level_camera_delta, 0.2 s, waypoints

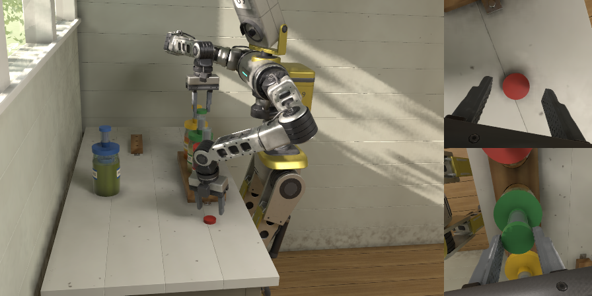R -49 474 1691, 0 100 0, -96 0 -29, 38. L 1 700 1360, 10 97 24, 92 0 -40, 64. Base. Camera 750, 2 34 94, 100 -5 0

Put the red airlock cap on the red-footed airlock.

R500508499500500500490 L499512500 B500500500
